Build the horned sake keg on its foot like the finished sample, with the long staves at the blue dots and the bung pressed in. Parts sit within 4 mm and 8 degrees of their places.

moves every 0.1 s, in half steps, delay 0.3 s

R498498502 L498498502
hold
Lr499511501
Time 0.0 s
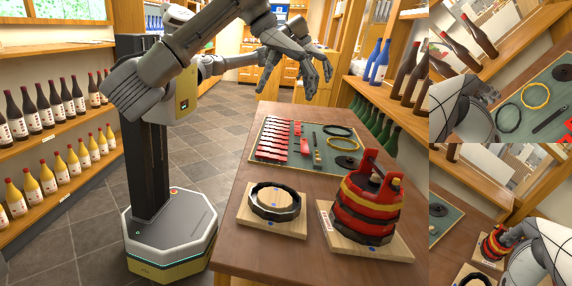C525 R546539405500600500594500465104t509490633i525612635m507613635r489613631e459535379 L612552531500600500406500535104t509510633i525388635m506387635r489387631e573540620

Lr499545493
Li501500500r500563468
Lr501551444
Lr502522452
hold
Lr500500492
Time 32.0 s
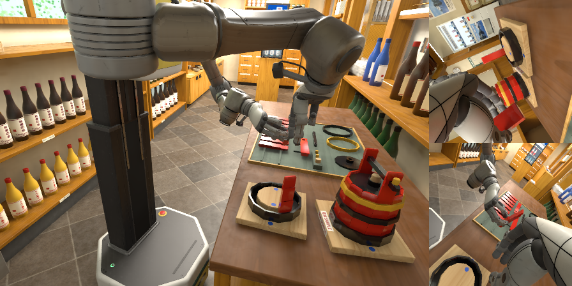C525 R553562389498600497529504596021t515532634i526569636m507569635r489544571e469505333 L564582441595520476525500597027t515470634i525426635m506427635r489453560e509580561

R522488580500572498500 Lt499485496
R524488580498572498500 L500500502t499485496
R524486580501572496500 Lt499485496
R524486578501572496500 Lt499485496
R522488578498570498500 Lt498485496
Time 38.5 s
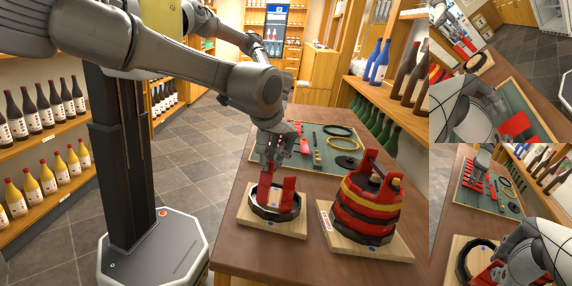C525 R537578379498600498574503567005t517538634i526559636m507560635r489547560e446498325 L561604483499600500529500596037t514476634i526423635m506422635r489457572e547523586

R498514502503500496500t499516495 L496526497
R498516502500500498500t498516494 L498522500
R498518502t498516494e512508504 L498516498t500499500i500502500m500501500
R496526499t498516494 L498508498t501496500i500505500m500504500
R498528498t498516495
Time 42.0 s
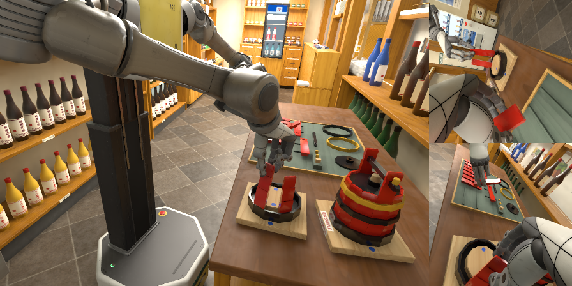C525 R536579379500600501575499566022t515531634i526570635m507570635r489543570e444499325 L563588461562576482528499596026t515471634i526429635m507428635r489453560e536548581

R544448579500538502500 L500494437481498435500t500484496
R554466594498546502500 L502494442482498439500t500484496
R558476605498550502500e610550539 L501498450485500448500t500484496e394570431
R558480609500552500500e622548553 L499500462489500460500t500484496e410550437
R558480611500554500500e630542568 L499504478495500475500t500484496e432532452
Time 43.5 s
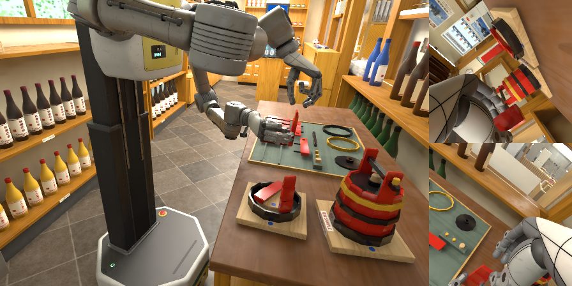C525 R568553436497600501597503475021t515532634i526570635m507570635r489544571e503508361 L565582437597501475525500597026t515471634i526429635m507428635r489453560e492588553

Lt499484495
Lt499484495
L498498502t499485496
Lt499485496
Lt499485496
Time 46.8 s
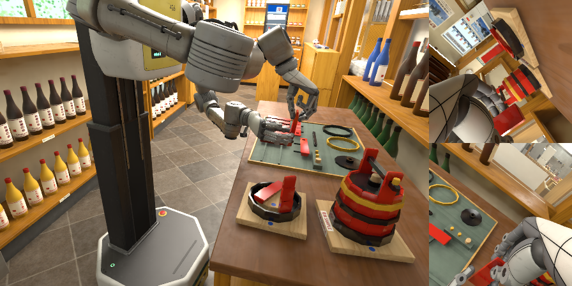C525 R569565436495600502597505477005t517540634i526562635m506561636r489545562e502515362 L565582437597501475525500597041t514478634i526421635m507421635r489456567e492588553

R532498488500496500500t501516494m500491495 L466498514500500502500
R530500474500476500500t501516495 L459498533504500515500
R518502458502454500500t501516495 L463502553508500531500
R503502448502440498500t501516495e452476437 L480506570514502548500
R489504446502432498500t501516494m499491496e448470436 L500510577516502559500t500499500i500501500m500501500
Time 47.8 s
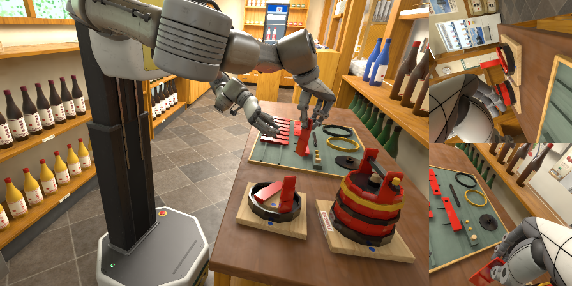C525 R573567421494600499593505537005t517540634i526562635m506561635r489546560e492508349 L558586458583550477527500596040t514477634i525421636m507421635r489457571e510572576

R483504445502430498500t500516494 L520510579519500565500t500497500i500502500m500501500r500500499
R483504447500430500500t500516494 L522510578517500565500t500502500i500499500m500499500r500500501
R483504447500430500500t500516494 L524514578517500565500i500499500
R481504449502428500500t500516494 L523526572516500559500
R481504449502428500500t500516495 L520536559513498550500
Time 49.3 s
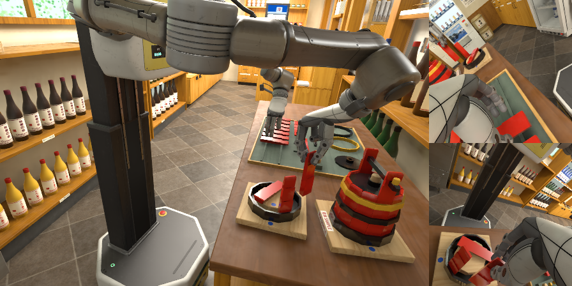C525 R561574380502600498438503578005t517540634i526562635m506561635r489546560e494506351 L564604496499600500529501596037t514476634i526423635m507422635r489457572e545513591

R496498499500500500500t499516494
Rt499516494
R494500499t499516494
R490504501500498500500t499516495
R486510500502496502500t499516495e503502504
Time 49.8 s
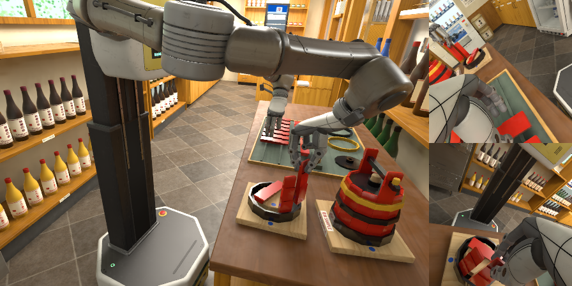C525 R558578378502600498433503574005t517540634i526562635m506561635r489546560e493508350 L564604496499600500529500596037t514476634i526423635m507422635r489457572e545513591

R484512498502496502500t499516495
R488512496500496500500t499516494
R492512497t499516494
R494514497t499516494
R496516499t499516494
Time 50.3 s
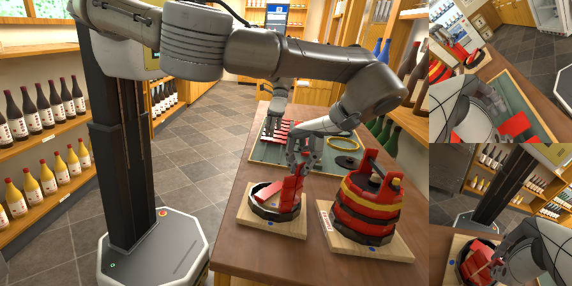C525 R555580378501600498431502572005t517540635i526562635m506561635r489546560e493508350 L564604496499600500529501596037t514476634i526423635m507422635r489457572e545513591

R498518500t499515494
R498518500t499515495
R496518499500500500500t499516495
R496512499t499516495
Rt499516494
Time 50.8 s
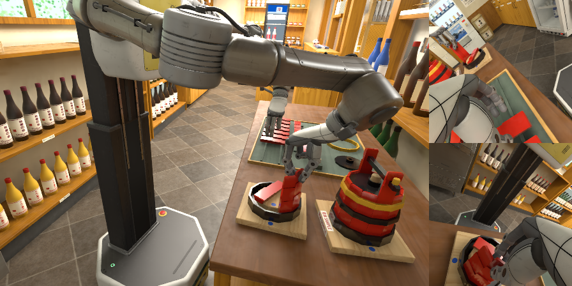C525 R555585378501600498431502572005t517540634i526561635m506561635r489546560e492511350 L564604496499600500529500596037t514476634i526423635m507422635r489457572e545513591

Rt498516494
Rt498516494
Rt499512496i499494498m500493497
Rt499504499i500498499m500498499
Rt500499500i500501500m500501500
hold
Ri500501500m500501500
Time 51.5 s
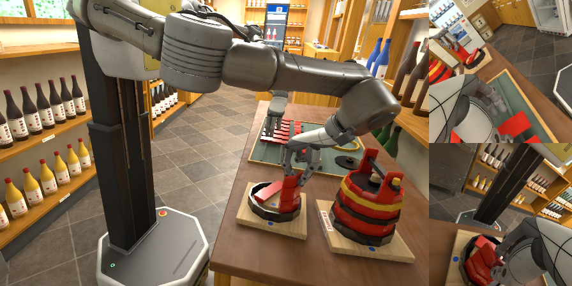C525 R555587378501600498430502572005t517539634i526561635m506561635r489546560e493513351 L564604496499600500529500596037t514476634i526423635m507422635r489457572e545513591

Rt500499500i500501500m500501500
Rt500497500i500503500m500503500
Rt499494500i500506500m500507500r500499503
Rr500499506
Rr500499506
Rr500499506
Rr500499505
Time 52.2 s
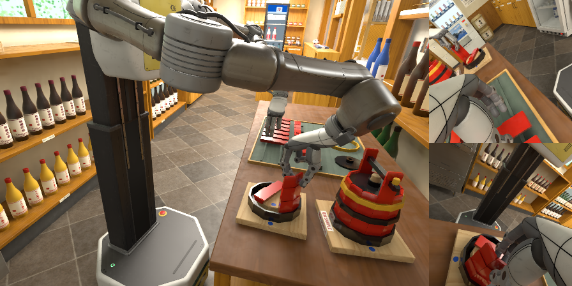C525 R555587378501600498431502572018t516533634i526567635m506567636r489546562e493513351 L564604496499600500529501596037t514476634i526423635m507422635r489457572e545513591

Rr500499504
hold
L497496496500498500500t500501500i500499500m500499500
L493494477500494500500
R498496500 L486490452500486502500
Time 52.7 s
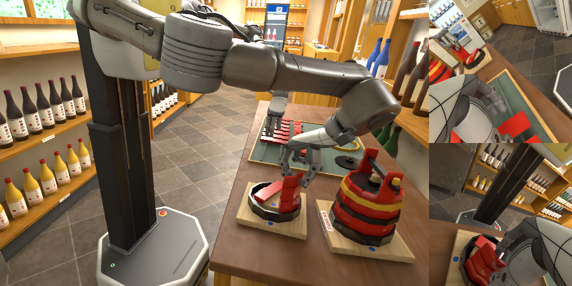C525 R555587378501600498430502572022t515532634i526569635m506569636r489544571e493513351 L564604496499600500529500596037t514476634i526423635m507422635r489457572e545513591

R498488500 L482488423499478504500
R496474499 L477484402499472504500
R496456497 L473480387499468504500
R496442497500502500500 L470480379497466506500
R487434488500514500500e489462480 L468480377497466506500
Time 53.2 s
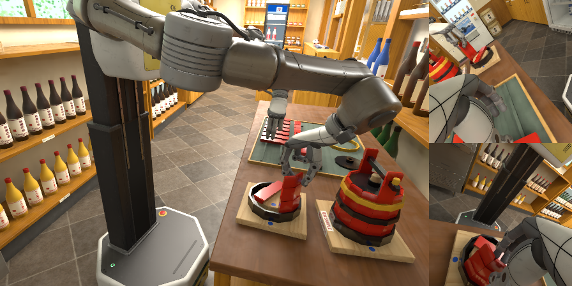C525 R555585378501600498431502572022t515532634i526569635m506569636r489544571e493512351 L562602484497600500517501599039t514477634i526422635m507421635r489457572e547517588

R479436477502530500500e468460465 L469480375497464506500
R469456461502548500500 L470478375497464504500
R460480450502562500500 L469480375497464504500
R457496446502568500500 L469480375497464506500
R459500448502568498500 L470480375499464506500
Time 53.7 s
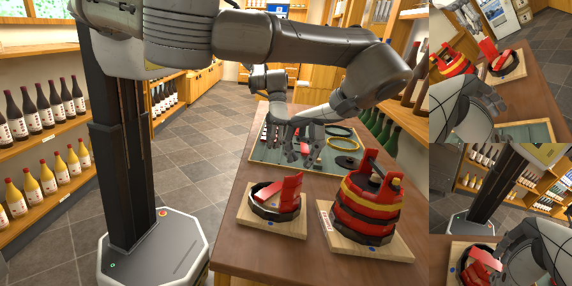C525 R552570375501600498442502582022t515532634i526569635m506569636r489544571e488504345 L555597452491600497486502599039t514477634i526422635m507421635r489457572e550540569

R459500448502568498500e409486455 L472480377499466504500
R458498450502568500500e406478461 L470480379497466504500
R458498450502566500500e408478467 L470480379497464504500
R458498450502566498500 L472482381497464504500e468516361
R462498452502564498500 L473494389497468504500
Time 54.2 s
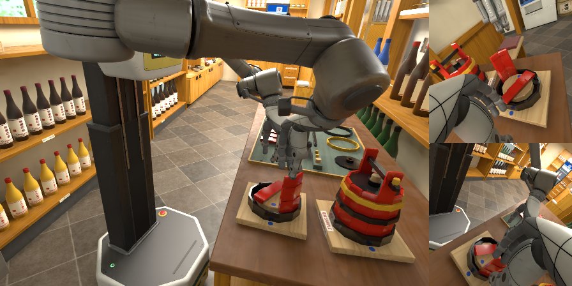C525 R542570360500600498501502600022t515532634i526569635m506570636r489544571e464500330 L547592418487599493455501589039t514477634i526422635m507421635r489457572e548559536

R465498459502558498500 L476510406497474504500
R472500470500546500500 L483530443500482502500
R481498479500532500500 L493538477
R491496493500516500500 L498530498
L500510502498500500500
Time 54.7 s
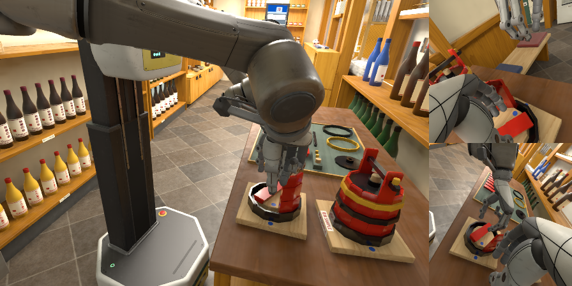C525 R532570347500600500555500583022t515532634i526569635m506570636r489544571e440493324 L540591389485598487432499573039t514477634i526422635m507421635r489457572e539564503

hold
hold
L500510500500498498500
L502522500
L502524502
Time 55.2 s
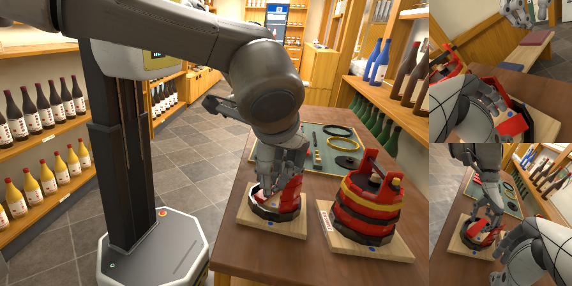C525 R530569345500600500564500577022t515532634i526569635m506570636r489544571e434491323 L540596388486598487430499572039t514477634i526422635m507421635r489457572e535566500

L501522504
L499520504
L498514502
L500506502
L500502502
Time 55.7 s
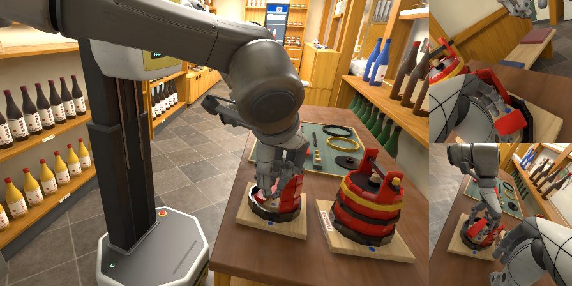C525 R530569345500600500564500577022t515532634i526569635m506570636r489544571e434491323 L541602387486598487430499571039t514477634i526422635m507421635r489457572e534567500

hold
Lt500499500i500501500m500501500
Lt501496500i500504500m500504500
Li500504500m500504500
Lt501496500i500504500m500504500
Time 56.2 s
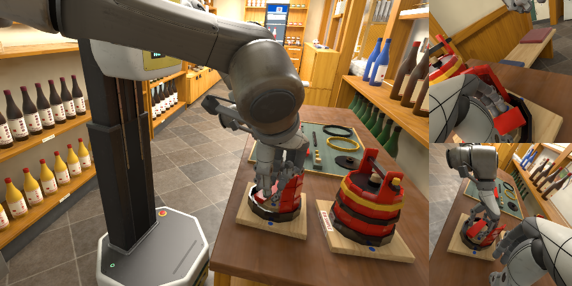C525 R530569345500600500564500577022t515532634i526569635m506570636r489544571e434491323 L541603387486598487430500571039t514477634i526422635m507421635r489457572e533568500

Li500504500m500504500
Lt500502500i500502500m500504500
Li500499500m500505500
Lt500496500i499501500m500501500r500500499
Lt501487498i499505499m500502499r500500497
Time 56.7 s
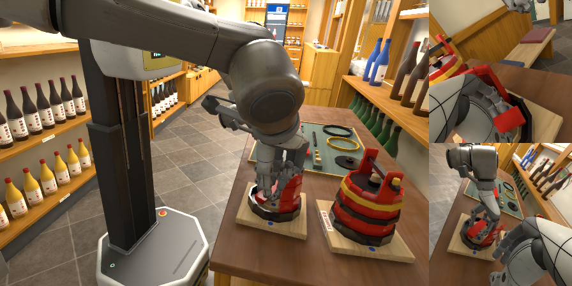C525 R530570345500600500564500577022t515532634i526569635m506570636r489544571e434491323 L541603387486598487430500571030t515473634i526427635m507427635r489457572e533568500

Lt502481496i499508498m499504498
Lt501483496i499508498m499507497r500500497
Lt501484496i499510498m499509497r500500497
Lt501484496r500500497
Lt501484496r500500497
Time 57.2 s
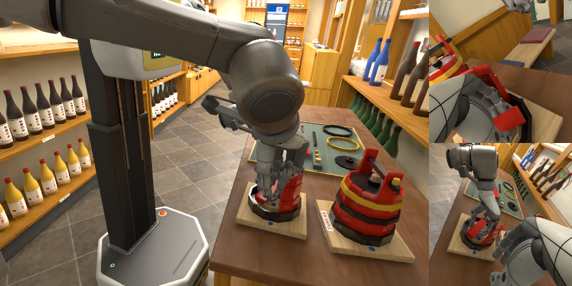C525 R530570345500600500564500577022t515532634i526569635m506570636r489544571e434491323 L541603387486598487430500571027t515471634i525427635m507428635r489457569e533568500

Lt501483496r500499497
Lt501483495m500507497r500499497
Lt501483495r500499497
Lt501483495
Lt501483496r500499498
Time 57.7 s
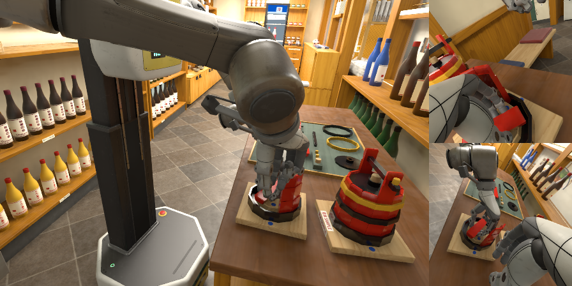C525 R530569345500600500564500577022t515532634i526569635m506570636r489544571e434491323 L541603387486598487430500571027t515471634i526428636m506429635r489456564e533568500

Lt501484496
Lt501484496r500498499
L499498504t501483496
Lt501483496
Lt501483496m500507498
Lt501483496
Lt500483496
Lt500483495
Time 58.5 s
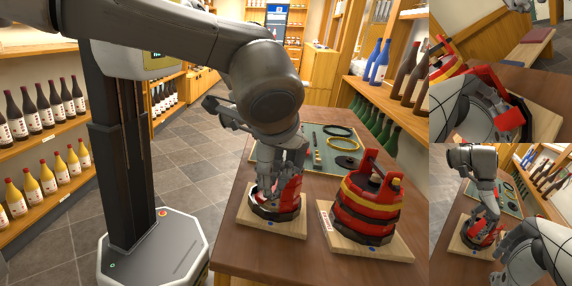C525 R530569345500600500564500577022t515532634i526569635m506570636r489544571e434491323 L541603387486598487430500571027t515471634i526428636m507429635r489453560e533568500

R503496510500504500500 L499488504t500483495e511492495
R509494525500510500500 L499470504t500483495e515486494
R516490545498516500500 L501448506501502496500t500484495e519480493
R524486562498520500500 L502430512503504490500t500484495e525474491
R528486576500526500500 L506428527507512477500t500484495e536468499
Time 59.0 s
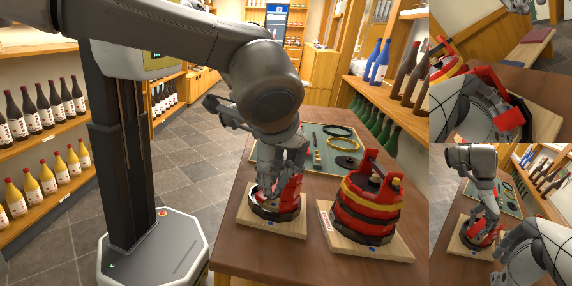C525 R531569346500600501565500576022t515532634i526569635m506570636r489544571e434491323 L541602388487598487430500571027t515471634i526428636m507428635r489453560e534568500

R533484587500530500500 L512440542511522461500t500484496e544464516
R537482596500532500500 L519458555513526449500t500484496e546464530
R539480602500534500500 L522478560515528446500t500484496
R540480604500536500500 L522490561516530444500t500484496
R540480604500538498500 L522496561516530444500t500484496
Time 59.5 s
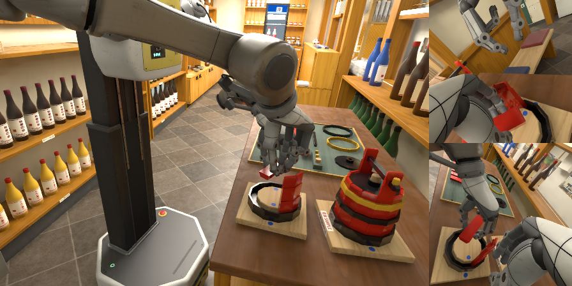C525 R538566364499600500580501559022t515532634i526569635m506570636r489544571e439489324 L544586394507599493439510579027t515471634i526428636m507429635r489453560e542561502

R542480605500538498500 L522498561515528446500t500484496
R542480607500538500500 L522500563517528446500t500484496e533466553
R542480607500538500500 L522500563515528446500t500484496e533462555
R542480607500538500500 L523500566516530444500t500484496
R542480607500538500500 L523502566516530444500t500484496
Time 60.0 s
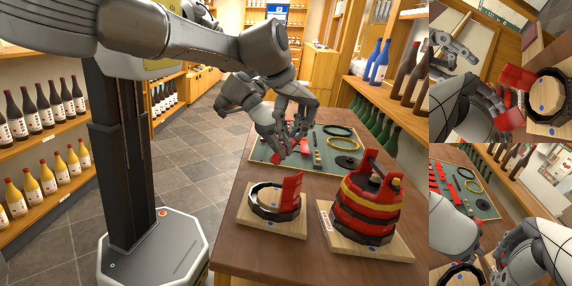C525 R550561391498600500595502530022t515532634i526569635m506570636r489544571e455498327 L552584410555583497471522593027t515471634i526428636m507429635r489453560e551554514

R542480607498538500500 L525502566515528446500t500484496
R539480602498536500500 L526502564515526448500t500484496e522458560
R536482596500532502500 L526502560515526450500t500484496
R529486581500528502500 L522500549512522457500t500484496
R524488562500522500500e560496567 L517500537510516469500t500484496
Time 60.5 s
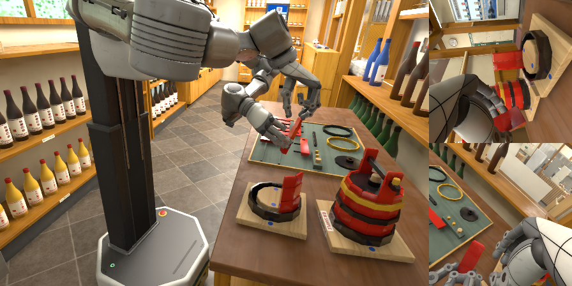C525 R561556419498600500600502495022t515532634i526569635m506570636r489544571e484507343 L560582427588546487507514599027t515471634i526428636m507429635r489453560e558545531

R513490538500514498500 L509500521507510481500t500484496
R502494514 Lt500484496
L498498500500500498500t500484496
R496498497500500500500 Lt500484496
Lt500484496
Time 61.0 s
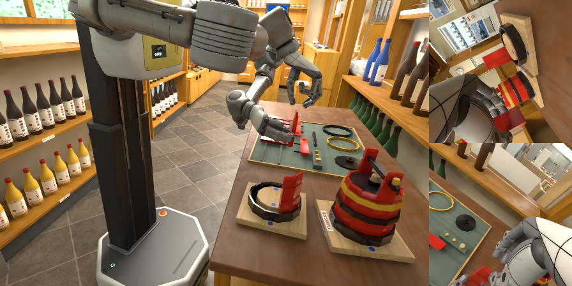C525 R568554436497600501597503475022t515532634i526569635m506570636r489544571e503507361 L565582437595520475526500597027t515471634i526428636m507429635r489453560e561536542

Lt500484496
Lt500484496
Lt500484496
L497498496t500484496
Lt500484496
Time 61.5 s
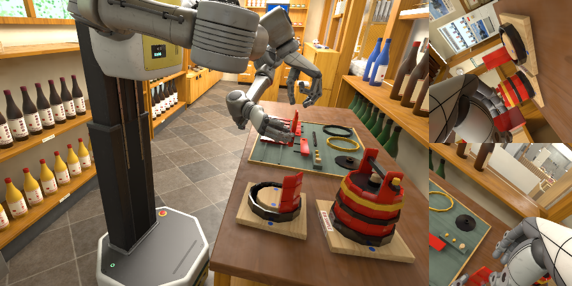C525 R568553436497600501597503475022t515532634i526569635m506570636r489544571e504507362 L565582437595520475525500597027t515471634i526428636m507429635r489453560e561536543

Lt500484496
Lt500484496
Lt500484496
R498502500 Lt500484496
R498512498500498500500 Lt500484496
R498526498 Lt500484496
R496536499500498500500 Lt500484496
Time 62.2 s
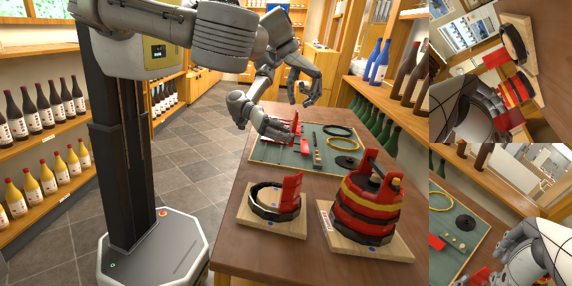C525 R568553436497600501597503475022t515532634i526569635m506570636r489544571e504507362 L565582436595520475525500597027t515471634i526428636m507429635r489453560e561537542

R496538499t500502500i500498500m500497500 Lt500484496
R496536499t501506500i500495500m500494500 Lt500484496
R498530500 Lt500484496
R498518500t501505500i500495500m500494500 Lt500484496
Rt501505500i500495500m500494500 Lt500484496
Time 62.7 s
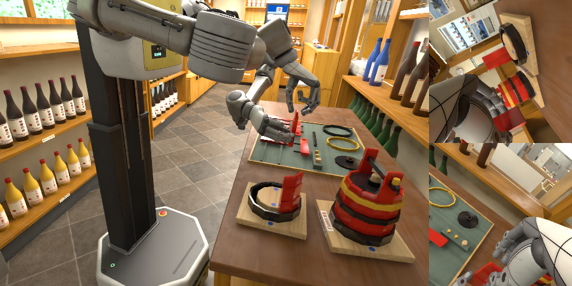C525 R568561435496600501597504476021t515532634i526569635m506569636r489544571e503512362 L565582436595520475525500597027t515471634i526428636m507429635r489453560e561537542

Rt501505500i500495500m500494499 Lt500484496
Rt500500499i500494500m500499499 Lt500484496
Rt501506498i499498499m500496498 Lt500484496
Rt501513496i498496498m500494497r500500498 Lt500488497i499507498m500506498
Rt502520494i498494497m500491496r500500497 Lt500496499i500502499m500502499
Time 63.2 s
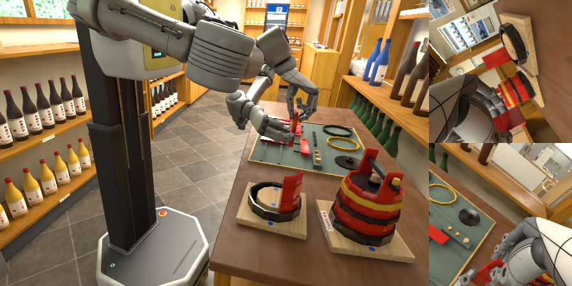C525 R568565435496600501597504476007t516538635i526561636m507561636r489544571e502515362 L565582436595520475525500597027t515471634i526428636m507429635r489453560e561537542

Rt502519493i498492497r500500497 Lt500501500i500499500m500499500
Rt502518494r500500497
Rt502518494m499490496r500500497 Li500499500m500499500
Rt502518494r500500497 Lt500501500i500499500m500499500
Rt502518494r500501497 Lt500503500i500497500m500497500
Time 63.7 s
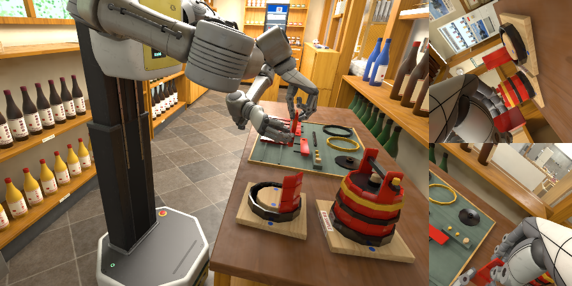C525 R568565435496600501597504476005t517539634i526561636m507560636r489544568e502515362 L565582436595520475525500597029t515473634i526427635m507428635r489453560e561537542

Rt502518494r500501497 Lt499506500i500494500m500493500r500501503
Rt502518494r500501497 Lr500503506
Rt502518493 Lt500502500r500503507
Rt502518493r500501498 Lr500502507
Rt502518493
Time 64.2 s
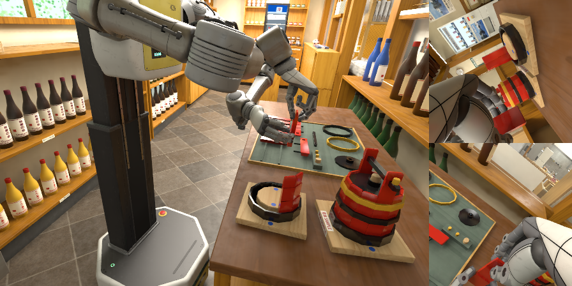C525 R568565435496600501597504476005t517539635i525561636m508560636r489545563e502515362 L565582436595520475525500597036t514476634i526423636m507424635r489453561e561537542

R500498500t502517494r500501499 L494498501r500500503
R517498494t501517494 L479494505m499500500
R530498484500496498500t501517494 L464492513502500502500
R510502455500480498500t501517494e471486460 L459494537506500517500e500488526
R474508422500464500500t501517494e434482418 L465498562510502534500e504462557
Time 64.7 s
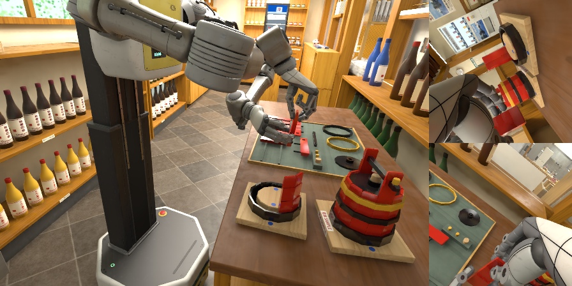C525 R568565435496600501597504476005t517540634i525561636m508560636r489546560e502515362 L565582436595520475525500597042t514478634i526420636m507420635r489457570e561537542

R443510399500452500500t501517494e401482396 L485506579513502550500e506430588
R424512393502448500500t501517494e379478393 L504512589518502561500t500499500i500502500m500502500e502404603
R420512392502446500500t501517494e372466402 L518514593519500565500m500501500e496386606
R420516392500444500500t501517494e372454416 L521516596519500567500t500493499i499504499m500503499r500500499e487380599
R420514392500444500500t501517494 L523516596519500567500t500498500i500501500m500501500r500500501e481378584
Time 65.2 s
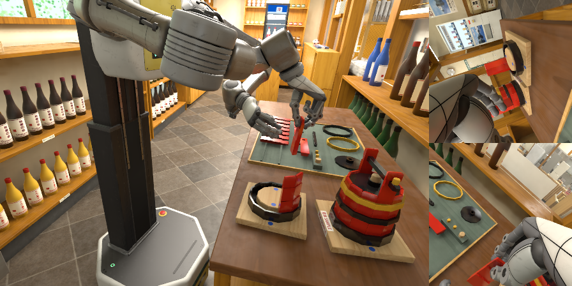C525 R567567421496600499600504499005t517540634i525561636m508560636r489546560e490512348 L557583448588542476526500596042t514478634i526420636m506420635r489457571e561530554

R419514394502446500500t501517494i499492497 L521518596519500567500t500496500i500503500m500503500r500500499e480386560
R427514399502450500500t501517494e441458476 L521520596519500567500t500502501i500499501m500500501r500500501e486388532
R435520411500456502500t501517494e438440482 L524524594517500567500i500499500e500390498
R454530439502468500500t501517494m498490495e469454494 L525532584516500561500
R474534466502484500500t501517494 L525544572513500552500
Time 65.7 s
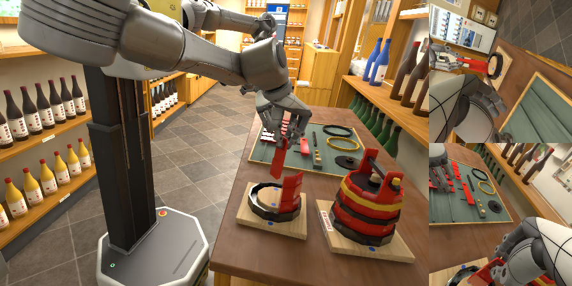C525 R546571393498600498588503547005t517540634i525561636m508560636r489546560e458498328 L561589474548587487528498596035t515474634i526424635m506423635r489457571e558501578

R489524488500494502500t501517494 L518548547510500534500
R494510497t501517494m500491495 L509544523506500515500
Rt501517494 L501526508
Rt501517494
Rt501517494 L496498499
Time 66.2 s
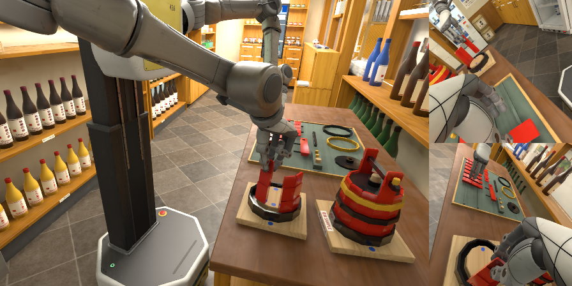C525 R537578379498600498574503567005t517540634i526561636m506560636r489546560e448491325 L564600494501600498529501596037t514476634i526423635m506423636r489457572e560484572

Rt501517494
R500500500t501517494 L498502500
R500506500503498496500t501517494 L500512500502502500500
R498512502503496492500t501517494 L498524500500504500500
R498516500503498492500t501517494 L498528500
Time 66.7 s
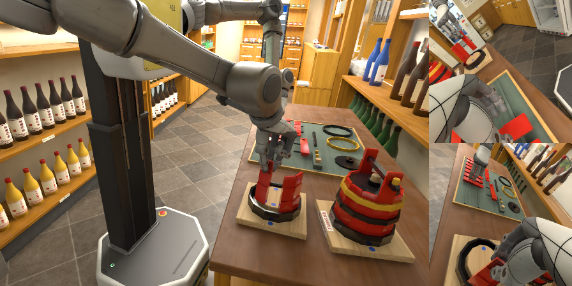C525 R536578379498600498574503567005t517540634i526561636m507560636r489546560e448491325 L564603494500600500529501596037t514476634i526423635m506423636r489457572e561486571

R498514502t501517494 L498524500500502500500
R498516502t501517494 L496520499
R498518502t501517494 L498516498t500499500i500501500m500503500
R498522502t501517494 L498508498i500505500m500506500
R498522502t501517494
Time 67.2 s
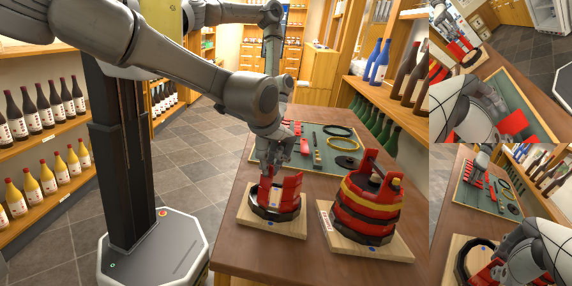C525 R537582379502600500573499568005t517540634i526561636m507560636r489546560e447494325 L564609494499600500531500595037t514476634i526423635m506423636r489457572e562491569

R496514499t501517494 Li500505500m500506500
Rt501517494 Li500505500m500506500
Rt501517494m499491496 Li500505500m500506500
R498500502t501517494 Li500505500m500500499
Rt501517494 Lt501491498i500502499m500503498r500500499
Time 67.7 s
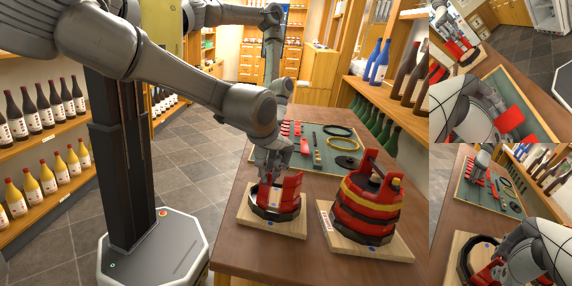C525 R537587379502600500573499568005t517540634i526561636m507560636r489546560e448498325 L564611494499600500532500595031t514475634i526428635m506429636r489457572e563493569

Rt501517494 Lt502484496i499503498m500506497r500500497
Rt501517494 Lt502479495i499506497m500509496
Rt501517494 Lt502482496i499508498r500500497
Rt500513496i499494498m500493497 L498496500t501483496m500510496r500500497
Rt500504499i500498499m500498499 L498480500t501483496r500500497
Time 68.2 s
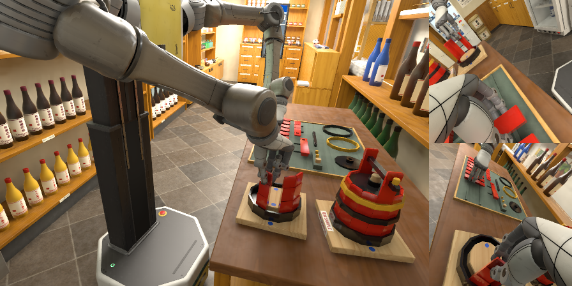C525 R537587379502600500573499568005t517540634i526561636m507560636r489546560e448498325 L564611494499600500532500595027t514474634i526430635m507431635r489457570e563493569

Rt500499500i500501500m499500500 L498460500t501483496r500500497
Rm500501500 L497438494499500494500t501483496r500499497
Ri500501500m500501500 L496426483496498485500t501483496r500499497
Rt500500499i500501500m500501500 L491430458490498468500t501483496r500499497
R498496502t500498500i500503500m500503500 L488442436486500452500t501483496
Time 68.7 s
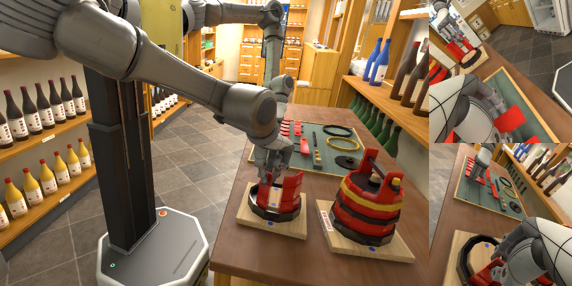C525 R537587379502600500573499568007t516538635i526562636m507561636r489546560e448498325 L564607494500600500532500595026t515474634i526431635m508432635r489456565e563489569

R498486502t499493500i500506500m500507500r500499503 L490460426484500441500t501483496r500499498
R500474502t499494500m500507499r500498506 L492476422480498437500t502483496m499509497
R500458500t500497500m500504499r500497507 L493484418479498435500t502483496r500498499
R500444502i499501500r500499506 L493486416479498435500t502483496
R501430508500502500500r500500505 L493488416479498435500t502483496e509618445
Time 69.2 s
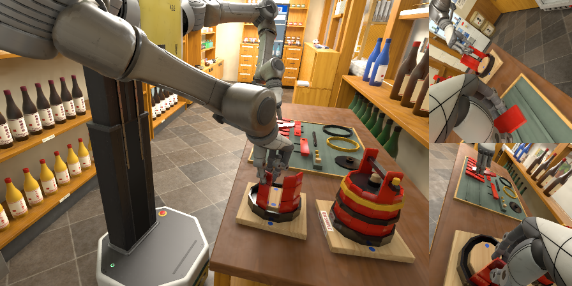C525 R536586379502600500573499568014t516535634i526566636m507565636r489546561e447497325 L564592481532594492531498595026t515474634i526431635m508432635r489455561e557491578

R506422517500508502500r500500503 L491490414479498433500t502483496e508620428
R521426541500520502500 L491490414479498433500t502483496e501618419
R536438565500532502500r500500501 L493492416481498435500t502483496e493610414
R546456589502544502500 L497494421482498439500t502483496e491594414
R553472602502550502500 L495496429483500445500t502483496e489576418
